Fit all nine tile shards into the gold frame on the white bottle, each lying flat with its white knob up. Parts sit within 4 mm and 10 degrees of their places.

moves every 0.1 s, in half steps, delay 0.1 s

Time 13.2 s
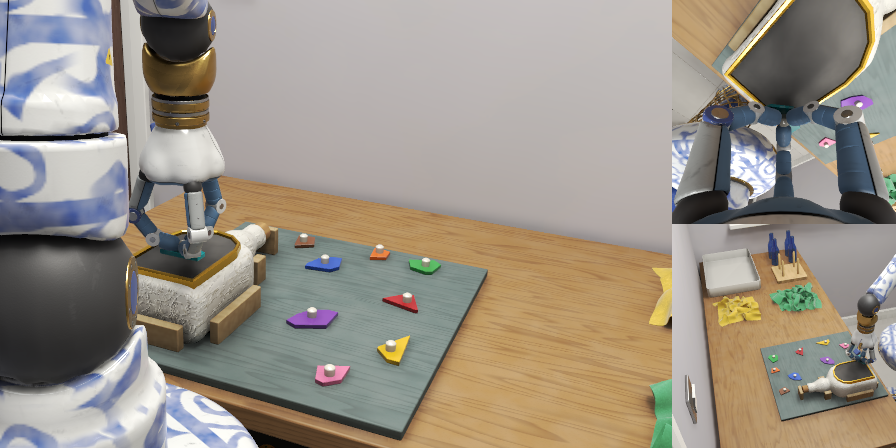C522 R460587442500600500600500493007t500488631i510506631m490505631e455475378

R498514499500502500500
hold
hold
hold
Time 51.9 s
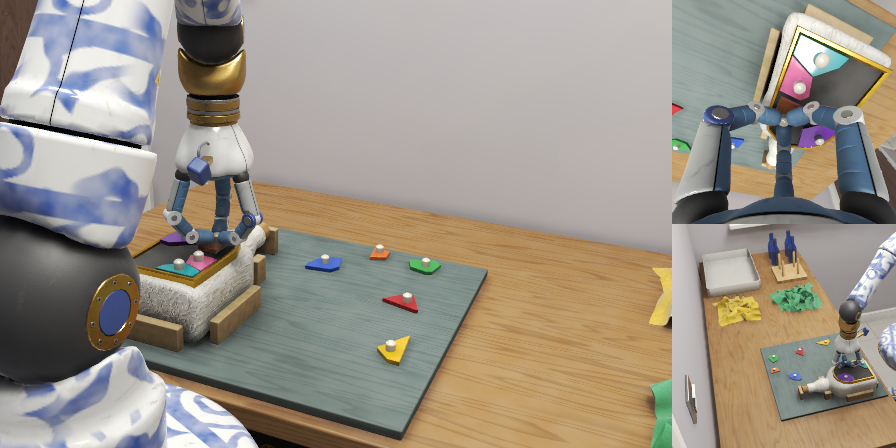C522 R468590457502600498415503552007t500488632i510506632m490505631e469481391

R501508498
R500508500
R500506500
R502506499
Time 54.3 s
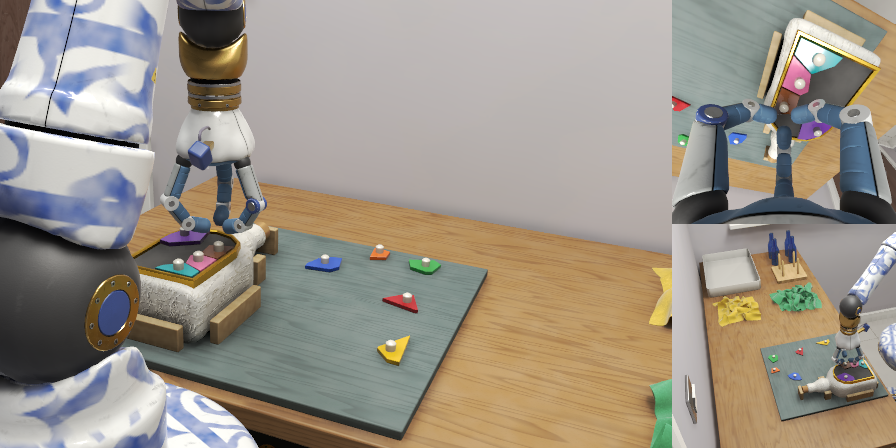C522 R469585456502600498415503553018t500483632i515509632m485509632e468479388

R503476503
R515480514500510500500
R531494531500524500500
R549512553502536501500
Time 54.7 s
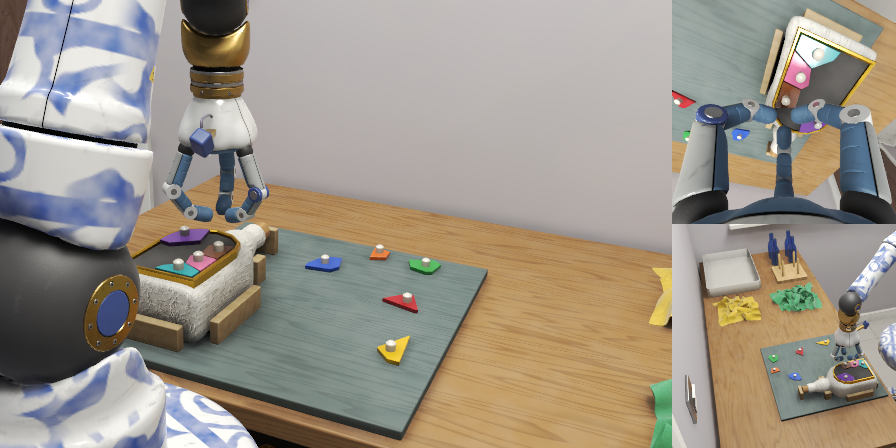C522 R470581457502600498417503555018t500483632i515509632m485509633e468479387

R565528572502548501500
R573540581502552501500e527550574
R577546582502552501500
R573550579504552499500
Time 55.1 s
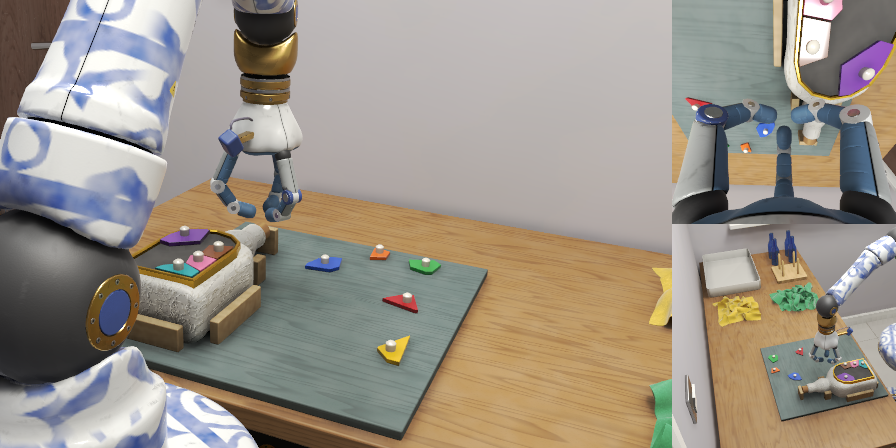C522 R486588474501600498443502582018t500483632i515509632m485509633e475491405

R569554573504552499500
R557550562502546501500
R543544547502538501500
R526536526502524499500
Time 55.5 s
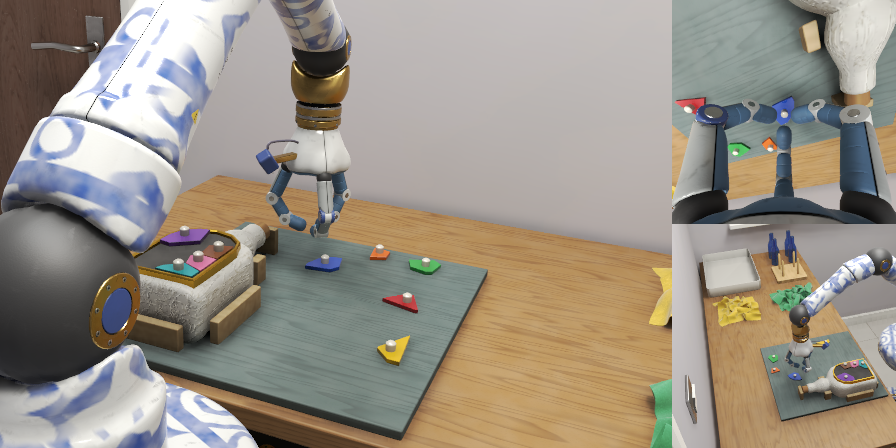C522 R499599489499600499477501597018t500483632i515509632m485509633e481506418

R511528511502510499500
hold
R500504500
hold
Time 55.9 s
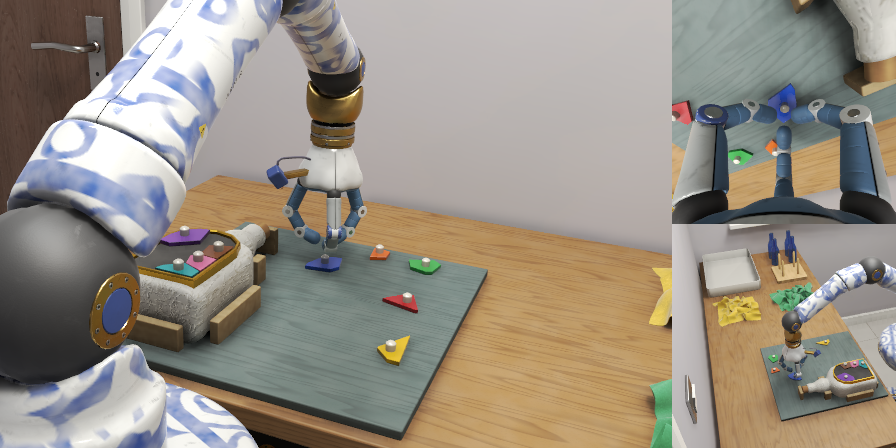C522 R502603491500600499484500599018t500483632i515509632m485509633e481509420

hold
hold
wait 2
R499512502
R499524502
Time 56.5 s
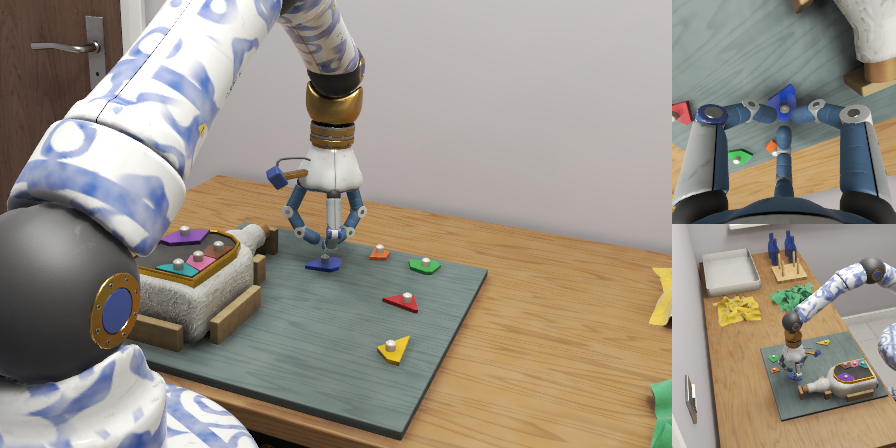C522 R502604491500600500484500599018t500483632i515509632m485509633e481508420

R500526500
R500524500
R500518500
R500512500
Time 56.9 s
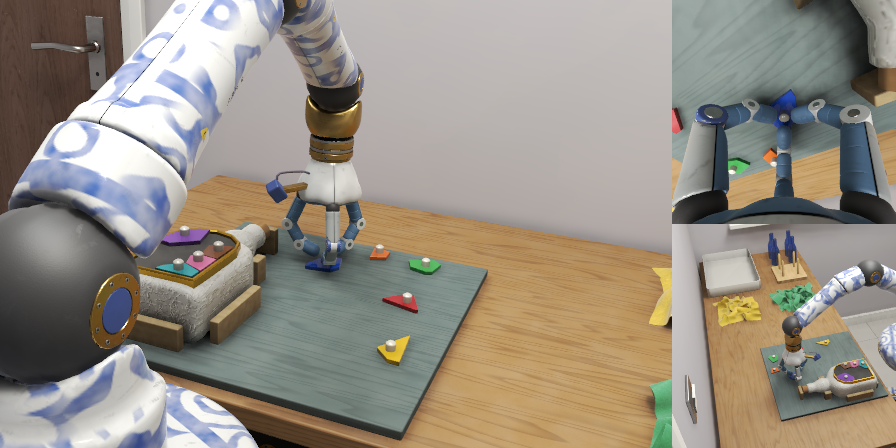C522 R502610492500600500484500599018t500483632i515509632m485509633e482511422

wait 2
R500502500
hold
Rt500503501i498499501m502499501
Rt500505500i496497500m504498500
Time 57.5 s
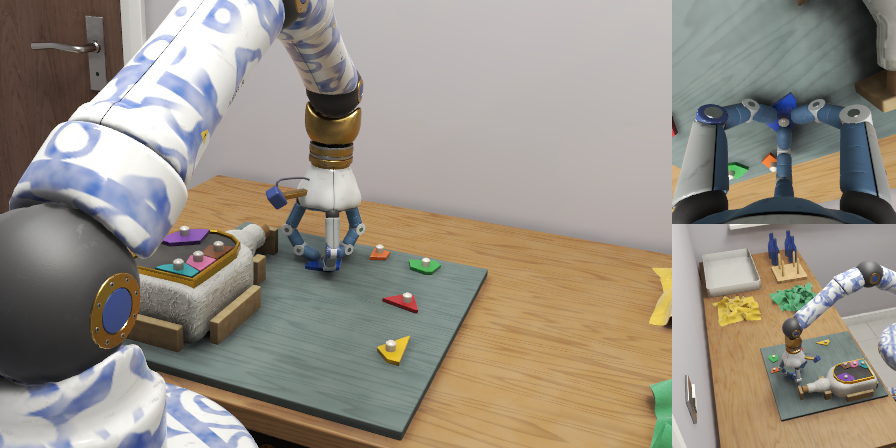C522 R502610492500600500484500599017t500483632i514509632m486508632e482512422

hold
Rt500504500i496497500m504497500
Rt500499500i496498500m504498500
Rt500500499i498499499m501499499
Rt500503497i495497496m504497496
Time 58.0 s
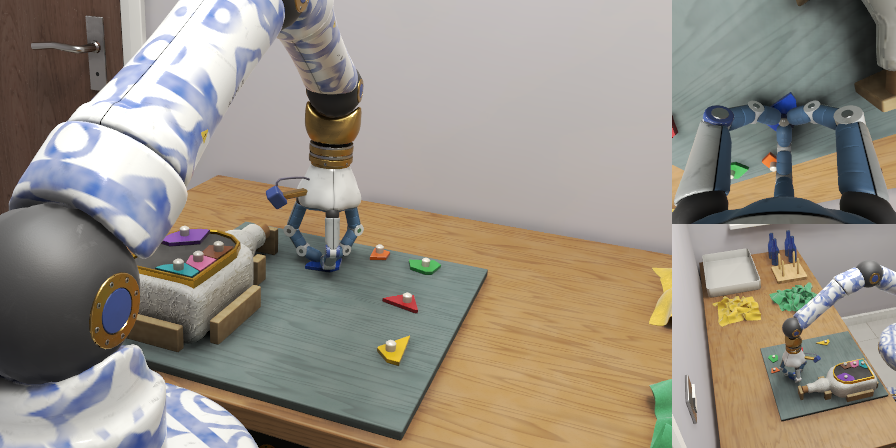C522 R502610492500600500484500599009t500486632i511506633m489506633e482512422

Rt500507496i492496494m507496494
hold
Rt500505497i493496495
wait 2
R500486500
R499468498500502500500
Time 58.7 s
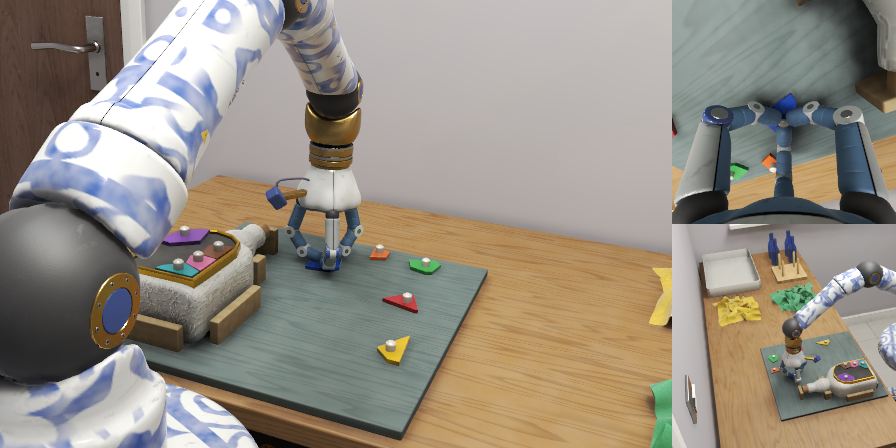C522 R502610492500600500484500599008t500488631i510506631m490506631e482511421

R492448492500512500500
R478436483500526500500
R453434466498552499500
R435440449498578499500
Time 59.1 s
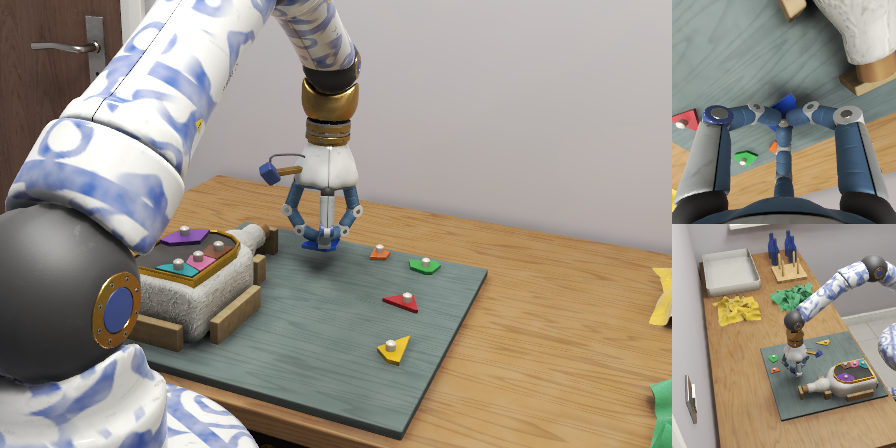C522 R499600490500600500494500600008t500488631i510506631m490506631e479505418

R424450439498590499500
R418458436498596499500
R420468438498596499500
R425478442498594499500
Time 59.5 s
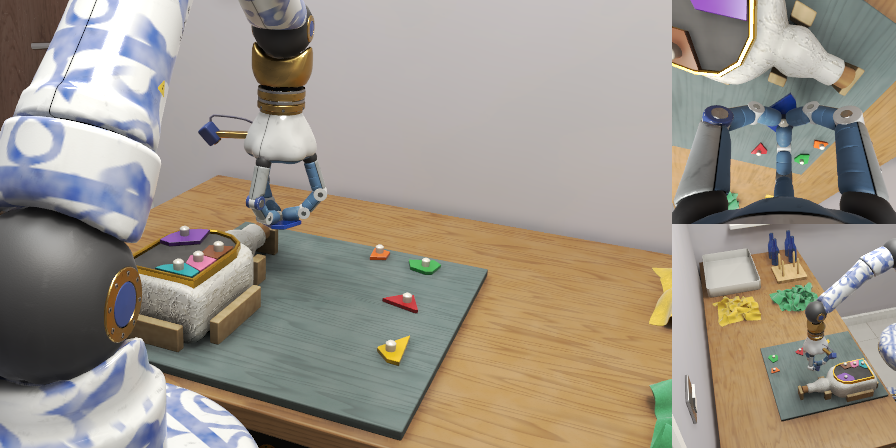C522 R481588476501600501564499577008t500488631i510506631m490506631e463487403

R439490452498584501500
R454500464498570501500
R473512478498544501500
R488518490498518499500
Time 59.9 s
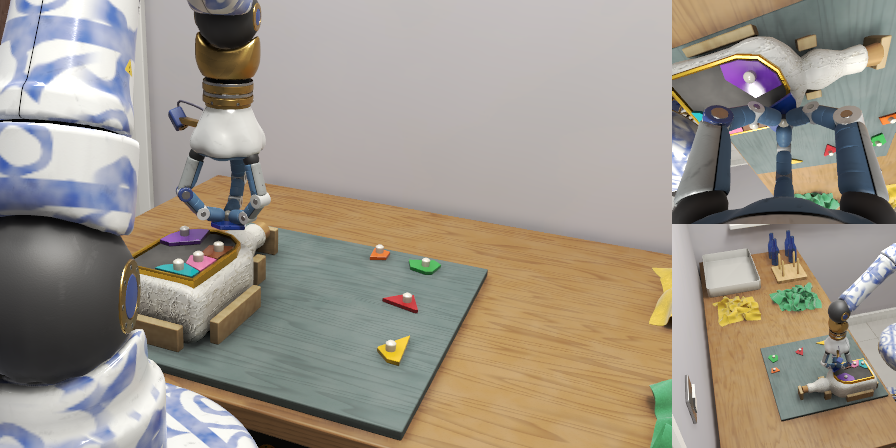C522 R468587466500600500596500529008t500488631i510506631m490506631e456483397

hold
R501504498
R501500498
hold
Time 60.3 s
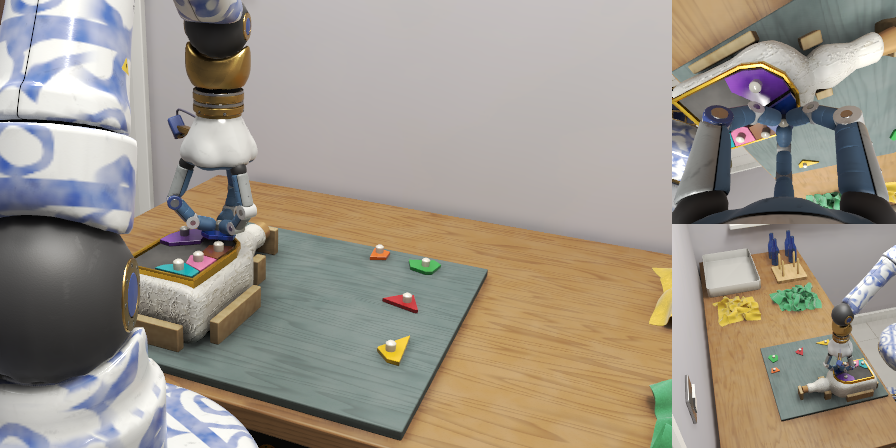C522 R468589465501600500597500525008t500488631i510506631m490506631e456483397

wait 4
R500502500
R500506500500498500500
R500508500
R500506500
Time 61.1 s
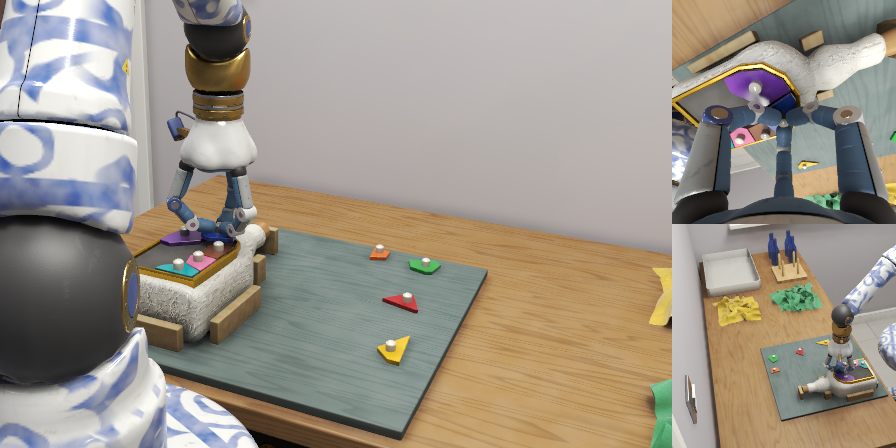C522 R468590465501600500596500526008t500488631i510506631m490506631e456483398

R500506500
R500508500
R502508501
R502504501
